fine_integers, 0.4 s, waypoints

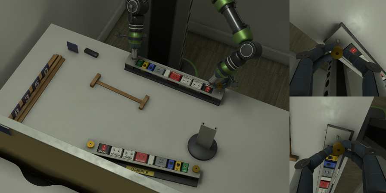R 282 -32 83, 0 0 -100, -97 -23 0, 18, tips 0 -18 145, 12 17 146, -12 17 146. L 320 354 84, -4 -5 -100, 55 -84 2, 18, tips 0 19 145, 12 -16 146, -12 -17 146. Base. Camera 1397 302 1543, -53 -13 -84, -30 95 4
28190,-3245,8298,-24617,19451,18,1807,0,-1803,14482,1151,1696,14604,-1152,1733,14585,31973,35369,8392,29746,8893,-776,1819,0,1868,14492,1152,-1600,14641,-1151,-1721,14571,0,0,0

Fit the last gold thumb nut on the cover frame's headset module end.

28603,-4786,7918,-26898,16492,97,309,0,-536,14037,1152,503,14189,-1151,553,14184,32688,35827,8267,25630,18090,-400,371,0,598,14034,1151,-534,14253,-1151,-583,14124,-1,0,0
